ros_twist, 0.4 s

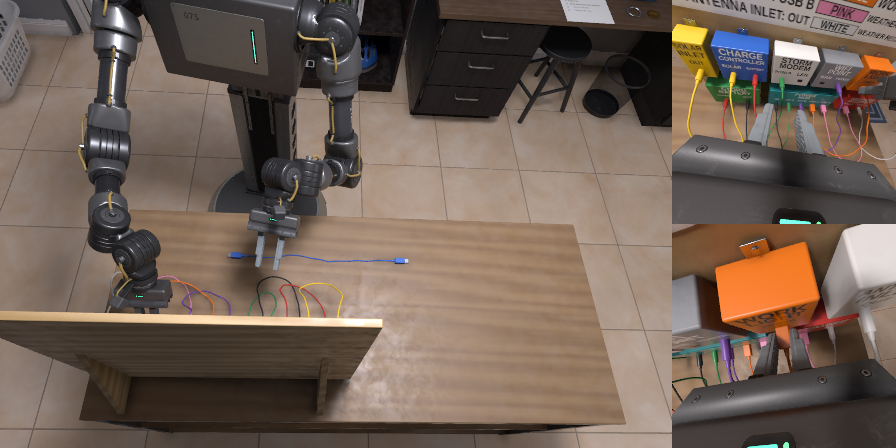R 756 -34 185, 56 10 -82, 17 -98 0, 17. L 578 209 274, 82 0 -57, 1 -100 0, 31. Base. Camera 955 374 1261, -46 -2 -89, -18 98 7

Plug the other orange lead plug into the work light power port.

right_twist: {linear: {x: -0.001, y: -0.001, z: -0.001}, angular: {x: 0.00, y: 0.00, z: 0.00}}
right_gripper: {position: 0.031}
left_twist: {linear: {x: 0.000, y: 0.000, z: 0.000}, angular: {x: 0.00, y: 0.00, z: 0.00}}
left_gripper: {position: 0.031}
cmd_vel: {linear: {x: 0.000, y: 0.000}, angular: {z: 0.000}}
